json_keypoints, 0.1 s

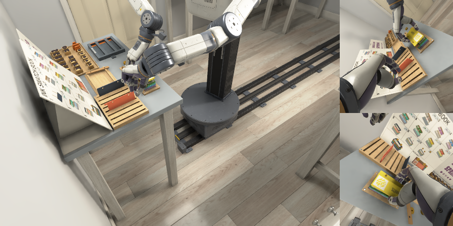R 583 13 865, -2 6 -100, 98 -19 -3, 55, tips 16 12 125, 21 82 126, 4 82 125, -12 80 122, -27 78 109. L 732 169 938, 28 -17 -95, 24 97 -10, 13, tips 15 -33 124, 23 -61 125, 7 -61 126, -10 -40 66, -21 -39 59. Base. Camera 1072 717 1467, -46 -51 -72, -69 72 -6
{"right": {"points": [585.0, 6.1, 984.7, 546.5, 20.5, 866.0, 619.5, 6.0, 863.9], "thumb": [16.0, 12.2, 124.6], "index": [20.6, 81.6, 125.5], "middle": [3.8, 81.8, 125.4], "ring": [-12.3, 80.5, 122.0], "little": [-27.4, 78.4, 109.2]}, "left": {"points": [698.2, 189.1, 1051.4, 735.4, 184.6, 936.2, 727.6, 152.7, 939.7], "thumb": [14.8, -32.7, 124.3], "index": [23.3, -61.0, 125.4], "middle": [6.5, -60.6, 125.6], "ring": [-9.9, -40.2, 65.9], "little": [-21.1, -39.0, 59.3]}, "base": [0.0, 0.0, 0.000]}

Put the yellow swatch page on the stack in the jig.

{"right": {"points": [586.2, 5.5, 972.7, 554.9, 18.5, 853.8, 613.7, 6.8, 852.1], "thumb": [15.0, 18.9, 123.8], "index": [20.6, 78.0, 125.4], "middle": [3.8, 80.6, 125.2], "ring": [-12.3, 78.5, 121.0], "little": [-27.3, 78.2, 109.2]}, "left": {"points": [698.4, 189.0, 1051.3, 735.6, 184.4, 936.2, 727.8, 152.7, 939.6], "thumb": [14.9, -33.3, 124.5], "index": [23.4, -60.7, 125.5], "ring": [-9.9, -40.3, 65.7], "little": [-20.8, -39.0, 59.3]}, "base": [0.1, 0.0, 0.000]}
